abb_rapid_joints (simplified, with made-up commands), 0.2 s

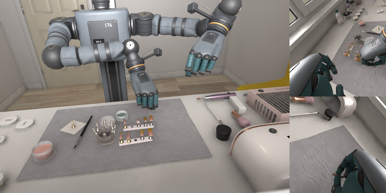R joints 78 -3 -87 92 45 -84 74, 406 158 29, -5 -2 -100, 93 37 -5, 0, tips 17 36 106, 19 51 109, 6 43 69, -10 41 61, -22 40 55. L joints 73 69 -50 86 107 -84 -19, 450 291 162, -14 -17 -97, -77 64 0, 15, tips 17 -26 106, 18 -67 107, 6 -43 74, -10 -40 66, -22 -39 60. Torso joints 583. Camera 983 102 384, -88 6 -47, 10 99 -5
T_ROB_R: MoveAbsJ [78.0,-3.4,-87.4,92.1,45.2,-83.8,74.1], v10, fine, tool0;
T_ROB_R: g_MoveTo 0.0;
T_ROB_R: Set_thumb [17.3,36.5,106.5];
T_ROB_R: Set_index [19.0,51.3,108.6];
T_ROB_R: Set_middle [6.4,43.4,69.1];
T_ROB_R: Set_ring [-9.6,40.9,60.7];
T_ROB_R: Set_little [-21.6,40.4,55.2];
T_ROB_L: MoveAbsJ [72.9,69.3,-49.9,85.8,107.2,-83.6,-18.8], v10, fine, tool0;
T_ROB_L: g_MoveTo 14.6;
T_ROB_L: Set_thumb [17.1,-25.8,106.3];
T_ROB_L: Set_index [17.6,-67.3,107.4];
T_ROB_L: Set_middle [6.2,-43.5,73.8];
T_ROB_L: Set_ring [-9.6,-39.8,65.8];
T_ROB_L: Set_little [-21.7,-39.1,59.8];
Set_torso [582.5];

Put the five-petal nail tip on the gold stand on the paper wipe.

T_ROB_R: MoveAbsJ [79.8,-3.6,-86.2,93.0,47.2,-85.2,74.1], v80, fine, tool0;
T_ROB_R: Set_thumb [17.5,38.7,105.7];
T_ROB_R: Set_index [19.3,48.1,106.6];
T_ROB_R: Set_middle [6.3,43.4,68.9];
T_ROB_R: Set_ring [-9.7,41.0,60.5];
T_ROB_R: Set_little [-21.3,40.4,55.2];
T_ROB_L: g_MoveTo 14.8;
T_ROB_L: Set_thumb [17.0,-25.6,106.3];
T_ROB_L: Set_index [17.6,-67.4,107.4];
T_ROB_L: Set_middle [6.1,-43.5,73.9];
T_ROB_L: Set_ring [-9.6,-39.8,65.9];
T_ROB_L: Set_little [-21.5,-39.1,59.9];
